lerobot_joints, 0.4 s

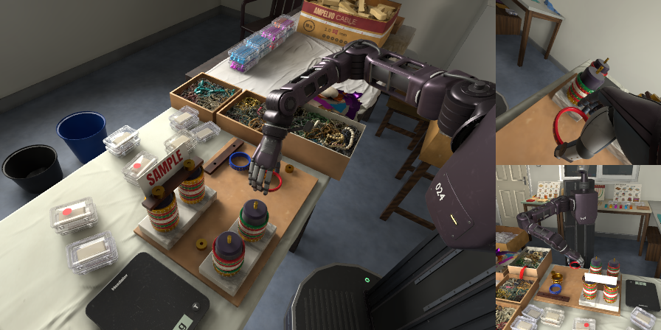R joints 72 65 -88 107 106 -49 -35, 427 -169 112, -12 7 -99, 37 93 2, 68, tips 17 1 104, 18 85 106, 3 78 106, -11 85 102, -23 84 87. Torso joints 639. Base. Camera 497 326 693, -1 -68 -73, -99 -7 8
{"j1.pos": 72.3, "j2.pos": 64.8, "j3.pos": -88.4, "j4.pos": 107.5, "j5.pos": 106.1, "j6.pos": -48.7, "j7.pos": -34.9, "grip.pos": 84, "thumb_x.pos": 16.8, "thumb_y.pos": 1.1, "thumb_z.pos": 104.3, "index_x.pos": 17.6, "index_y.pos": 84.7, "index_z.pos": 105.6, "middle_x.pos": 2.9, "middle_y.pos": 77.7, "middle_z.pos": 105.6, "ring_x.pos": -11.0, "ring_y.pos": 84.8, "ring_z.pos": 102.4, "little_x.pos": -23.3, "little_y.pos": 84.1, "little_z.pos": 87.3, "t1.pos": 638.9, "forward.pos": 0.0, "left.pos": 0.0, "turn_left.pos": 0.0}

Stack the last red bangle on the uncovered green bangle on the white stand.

{"j1.pos": 81.7, "j2.pos": 58.5, "j3.pos": -85.1, "j4.pos": 110.1, "j5.pos": 105.2, "j6.pos": -55.8, "j7.pos": -20.6, "grip.pos": 65, "thumb_x.pos": 15.3, "thumb_y.pos": 15.5, "thumb_z.pos": 104.2, "index_x.pos": 17.7, "index_y.pos": 84.8, "index_z.pos": 105.5, "middle_x.pos": 3.9, "middle_y.pos": 60.8, "middle_z.pos": 103.4, "ring_x.pos": -11.0, "ring_y.pos": 84.6, "ring_z.pos": 102.4, "little_x.pos": -23.3, "little_y.pos": 84.1, "little_z.pos": 87.3, "t1.pos": 637.6, "forward.pos": 0.0, "left.pos": 0.1, "turn_left.pos": 0.0}
